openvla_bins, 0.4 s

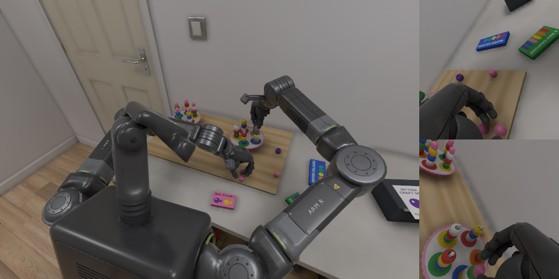R 193 -66 844, 6 77 64, -17 -62 76, 20, tips 15 29 125, 23 64 125, 6 64 125, -10 40 66, -21 39 60. L 116 126 768, 7 77 63, -93 28 -24, 25, tips 15 -27 124, 24 -67 126, 6 -67 126, -10 -40 66, -22 -39 59. Base. Camera 1403, -7 -77 -64

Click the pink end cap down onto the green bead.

128 129 128 128 128 128 12 128 134 128 128 123 128 128 122 128 128 128 128 128 128 128 130 138 137 128 128 128 65 128 128 128 128 128 128 128 128 128 128 128 128 128 128 128 128 128 128
